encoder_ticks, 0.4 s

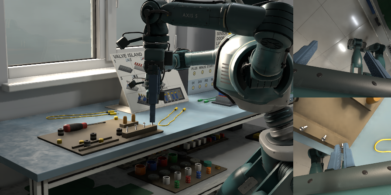R joints 77 45 -84 119 -99 92 71, 383 -152 55, 0 0 -100, 4 -100 0, 8. L joints -5 116 21 114 120 -93 30, 348 370 259, 0 0 -100, 0 -100 0, 110. Torso joints 299. Base. Camera 287 1441 475, 7 -98 -21, -100 -8 1
2927,2558,1096,3403,917,3096,2859,8,1995,3365,2282,3342,3408,995,2392,110,299,0,0,2048

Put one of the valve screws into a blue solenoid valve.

2985,2557,1126,3409,988,3139,2867,0,1995,3363,2280,3344,3405,997,2393,110,301,0,0,2048
